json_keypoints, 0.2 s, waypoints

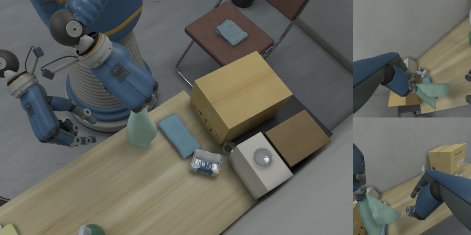R 588 -341 973, 43 63 -65, 82 -57 0, 22, tips 26 42 198, 28 108 200, 11 70 119, -19 64 106. L 649 -180 1085, -8 35 -93, -98 -20 1, 0, tips 26 -58 199, 31 -83 200, 11 -72 101, -18 -68 90. Camera 1036 -417 1915, -30 32 -90, 61 79 7
{"right": {"points": [535.4, -415.8, 1050.9, 570.5, -328.8, 973.2, 604.7, -352.7, 973.0], "thumb": [26.4, 41.6, 197.9], "index": [28.0, 108.4, 200.2], "middle": [11.0, 70.2, 119.4], "ring": [-18.5, 64.3, 106.4]}, "left": {"points": [658.8, -221.6, 1197.3, 639.6, -181.6, 1085.3, 659.2, -177.6, 1085.2], "thumb": [26.5, -58.4, 198.9], "index": [30.7, -82.8, 200.2], "middle": [11.1, -72.2, 100.9], "ring": [-18.5, -68.5, 90.0]}}

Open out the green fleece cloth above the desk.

{"right": {"points": [535.4, -415.5, 1050.2, 570.8, -327.9, 973.3, 605.0, -351.8, 973.1], "thumb": [26.6, 41.0, 198.1], "index": [27.8, 108.3, 199.7], "middle": [10.9, 70.1, 118.8], "ring": [-18.6, 64.3, 106.5]}, "left": {"points": [659.8, -222.6, 1195.5, 641.0, -180.1, 1084.4, 660.5, -176.0, 1084.5], "thumb": [28.0, -80.1, 191.8], "index": [34.2, -64.8, 193.8], "middle": [11.1, -71.6, 101.5], "ring": [-18.4, -68.4, 90.4]}}
